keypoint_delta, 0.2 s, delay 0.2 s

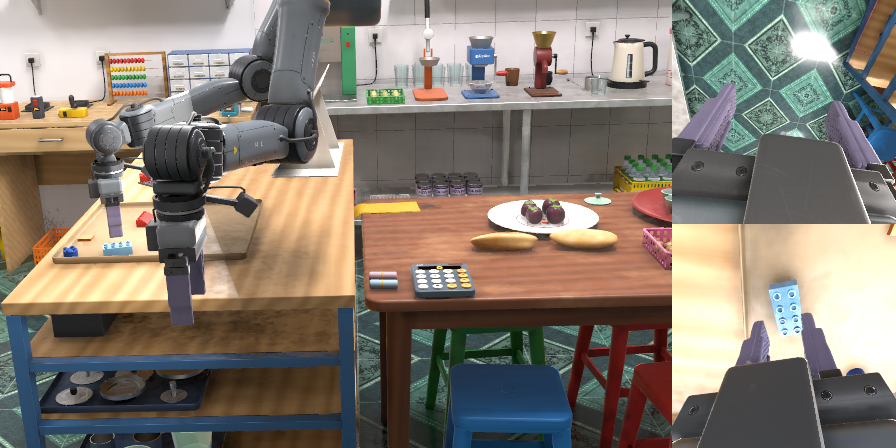R -508 612 1863, 0 100 1, -27 -1 96, 36. L -217 476 1124, 0 100 0, 1 0 100, 94. Base. Camera 1527, -1 31 95, 100 3 0

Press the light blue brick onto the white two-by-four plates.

R499501501500501498500501498 L500500500 B500500500
